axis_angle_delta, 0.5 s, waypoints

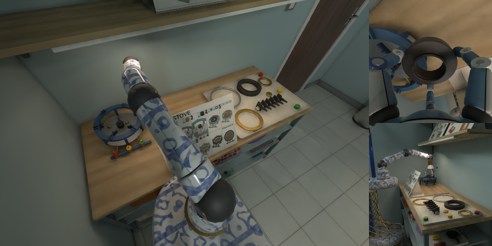R 680 37 954, -1 0 -100, -86 -52 1, 102, tips 0 -59 147, 49 29 147, -53 30 147. Base. Camera 7 117 1600, 55 -28 -79, -46 -89 0

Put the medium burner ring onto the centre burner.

position: 0.0 0.0 0.2; rotation: 0.98 -0.17 0.03 0.1; gripper: 8.7; thumb: 0.0 2.9 -0.3; index: -3.8 -1.9 -0.8; middle: 4.0 -2.2 -0.8
base: 0.2 7.6 0.0
